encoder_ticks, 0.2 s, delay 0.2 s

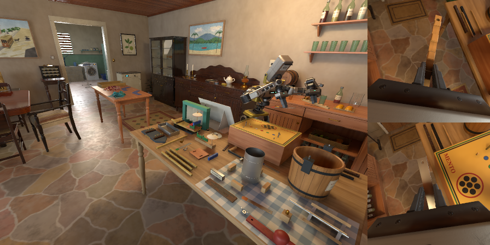R joints 87 54 -55 128 -101 100 57, 422 -183 317, 53 11 -84, 21 -98 0, 23. L joints 87 53 -54 128 -100 101 57, 420 185 321, 53 -11 -84, -20 -98 0, 17. Torso joints 384. Base. Camera 1423 -1482 729, -86 33 -39, 34 94 2
3036,2657,1423,3503,901,3190,2691,23,3036,2654,1434,3503,905,3203,2696,17,384,0,0,2048

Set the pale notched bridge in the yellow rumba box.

3036,2658,1423,3503,902,3190,2691,0,3037,2654,1434,3504,905,3203,2697,0,384,97,-4,1994
